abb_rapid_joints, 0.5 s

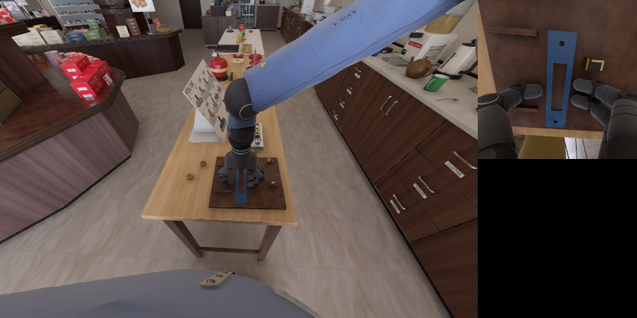R joints 119 4 -114 127 -56 11 -75, 479 116 838, 0 0 -100, 27 -96 0, 51, tips 0 -37 161, 15 36 162, -15 36 162. Torso joints 554. Camera 132 21 1369, 65 19 -74, 28 -96 0
MoveAbsJ [119.5,3.7,-113.7,127.3,-55.9,11.4,-75.1], vmax, fine, tool0;
g_MoveTo 51.2;
Set_thumb [0.0,-37.4,160.9];
Set_index [15.2,36.3,162.4];
Set_middle [-15.2,36.3,162.5];
Set_torso [553.9];

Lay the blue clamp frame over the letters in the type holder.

MoveAbsJ [119.2,3.6,-113.9,127.2,-55.9,11.0,-75.3], vmax, fine, tool0;
g_MoveTo 40.1;
Set_thumb [0.0,-31.3,158.9];
Set_index [15.2,31.1,160.1];
Set_middle [-15.2,31.2,160.1];
